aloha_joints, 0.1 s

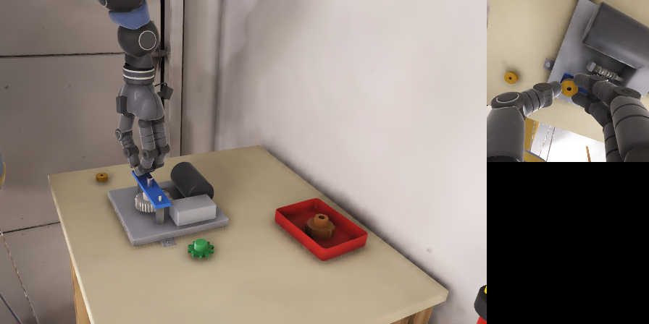R joints 133 15 -115 136 -52 21 -99, 470 24 941, 0 0 -100, 60 -80 -1, 15, tips 0 -20 176, 15 17 177, -15 17 177. Torso joints 558. Camera 486 -861 1371, 21 88 -43, 98 -19 8
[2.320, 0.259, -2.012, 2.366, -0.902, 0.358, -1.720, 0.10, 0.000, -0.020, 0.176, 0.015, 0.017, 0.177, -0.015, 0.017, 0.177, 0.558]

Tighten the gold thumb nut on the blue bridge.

[2.311, 0.266, -2.002, 2.365, -0.915, 0.356, -1.306, 0.00, 0.000, -0.008, 0.171, 0.015, 0.010, 0.175, -0.015, 0.008, 0.174, 0.559]
